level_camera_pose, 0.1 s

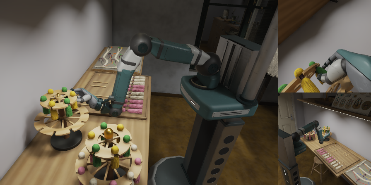R -289 458 697, -65 -29 -70, -63 -32 71, 11, tips 16 29 125, 15 64 126, 7 45 62. Base. Camera 658, 3 51 86, 100 -6 0
R428614424435471430437468571011t500500500i500500500m500500500 B500500500

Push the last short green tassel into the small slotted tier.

R428614424435471430437468571017t500495500i500506500m500500501
